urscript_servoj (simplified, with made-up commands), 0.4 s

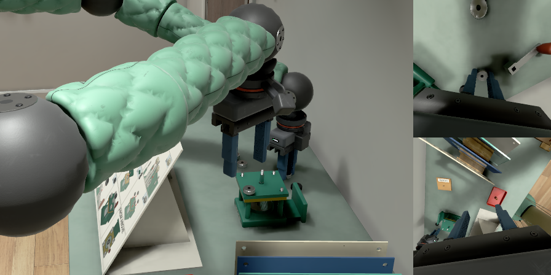R joints 100 37 -99 101 -83 85 113, 789 -111 312, 0 0 -100, -77 -64 0, 58. L joints 80 37 -103 64 91 -69 -17, 959 351 16, 0 0 -100, 71 71 0, 23. Torso joints 743. Camera 646 -1041 845, 8 88 -46, 100 -7 2
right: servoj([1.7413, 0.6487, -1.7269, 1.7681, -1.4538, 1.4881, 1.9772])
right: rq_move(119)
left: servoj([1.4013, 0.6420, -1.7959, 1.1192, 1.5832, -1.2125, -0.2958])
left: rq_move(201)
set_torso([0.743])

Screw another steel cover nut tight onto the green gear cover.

left: servoj([1.4076, 0.6494, -1.7908, 1.1466, 1.5721, -1.2158, -0.1303])
left: rq_move(219)
